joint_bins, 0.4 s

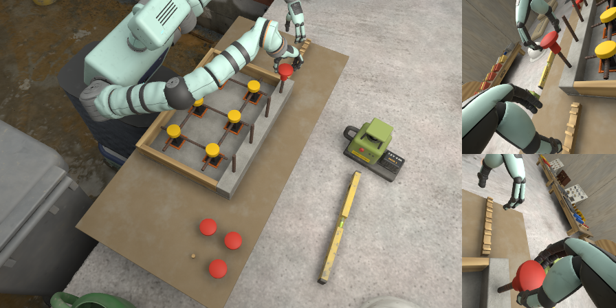R joints 141 21 -74 54 119 -83 46, 637 167 388, 0 -1 -100, 71 71 -1, 48, tips 13 8 104, 18 68 105, 4 68 105. L joints 125 105 -76 100 138 -82 15, 587 347 363, 0 0 -100, -82 57 0, 54, tips 13 -6 104, 17 -73 105, 4 -73 105. Torso joints 33. Base. Camera 843 -592 1217, -22 41 -88, 88 48 0

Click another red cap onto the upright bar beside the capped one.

135 130 132 118 136 115 128 212 128 120 128 128 137 128 128 137 128 128 128 128 128 128 128 128 172 128 128 128 128 128 128 128 128 128 128 128 128 128
